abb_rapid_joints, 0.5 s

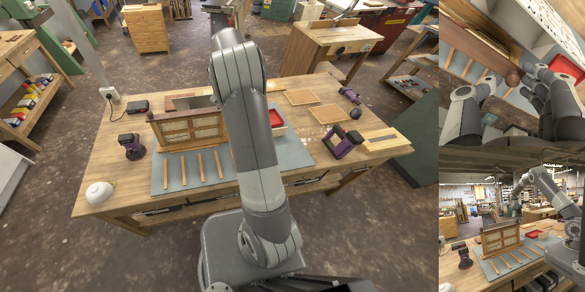R joints -15 35 -24 77 -10 84 22, 687 -7 299, 0 0 -100, 55 -83 0, 39, tips 0 -32 176, 30 29 178, 0 30 178, -30 30 178. Torso joints 866. Base. Head -11 53. Camera 12 142 846, 59 -11 -80, -19 -98 0
MoveAbsJ [-15.1,35.0,-24.3,77.0,-9.7,84.2,22.0], vmax, fine, tool0;
g_MoveTo 39.1;
Set_thumb [0.0,-31.9,175.7];
Set_index [30.3,29.2,177.7];
Set_middle [0.0,30.5,177.8];
Set_ring [-30.3,29.8,177.7];
Set_torso [865.6];
Set_base [0.0,0.0,0.0];
Set_head [-10.9,53.3];

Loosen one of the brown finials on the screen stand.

MoveAbsJ [-24.1,38.6,-39.4,76.7,-0.8,86.9,77.5], vmax, fine, tool0;
g_MoveTo 39.4;
Set_thumb [0.0,-32.0,175.7];
Set_index [30.3,29.5,177.8];
Set_middle [0.0,30.6,177.7];
Set_ring [-30.3,29.5,177.8];
